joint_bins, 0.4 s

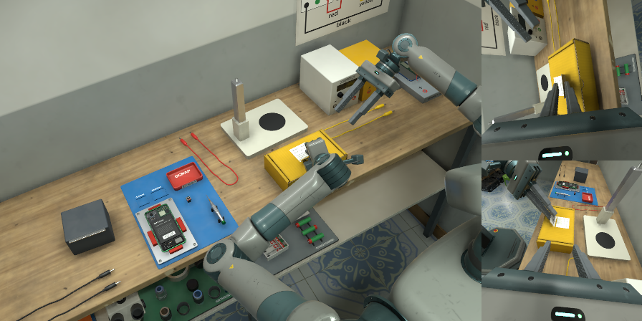R joints 61 50 -41 75 -68 90 -65, 675 -312 137, 4 77 -64, 100 -5 0, 57. L joints 60 7 -69 114 -161 90 -18, 632 -143 96, 71 -36 -61, -64 5 -77, 16. Torso joints 615. Base. Camera -54 480 1081, 59 -33 -74, -54 -84 -6

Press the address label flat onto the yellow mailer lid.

128 128 128 128 128 128 128 114 146 130 114 131 139 128 147 32 128 128 128 128
